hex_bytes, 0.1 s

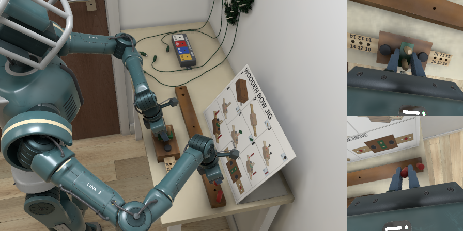R 180 1077 684, 34 94 7, 21 0 -98, 15. L -2 1107 892, 31 95 6, 21 0 -98, 27. Base. Camera 1185, 2 75 67, 100 -3 0

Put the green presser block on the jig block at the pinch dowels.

800800800800800800FFF7EA801845800800800FFF800800800
